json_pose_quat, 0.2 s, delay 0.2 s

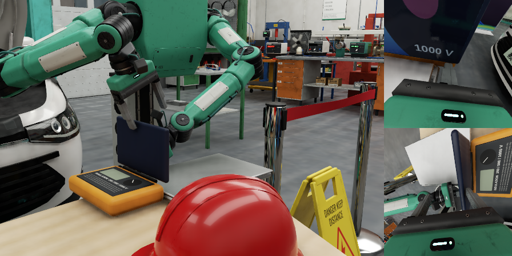R 479 -421 933, 3 41 -91, -8 -91 -41, 90. L 408 -439 775, -6 -90 -43, -100 7 0, 0. Camera 1227 -1020 1109, -69 69 -22, 71 70 0
{"right": {"position": [0.479, -0.421, 0.933], "rotation": [0.209, -0.977, 0.044, -0.007], "gripper": 0.090}, "left": {"position": [0.408, -0.439, 0.775], "rotation": [0.390, 0.578, -0.617, 0.366], "gripper": 0.000}}

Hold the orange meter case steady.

{"right": {"position": [0.480, -0.405, 0.932], "rotation": [0.206, -0.978, 0.044, -0.007]}, "left": {"position": [0.408, -0.440, 0.775]}}
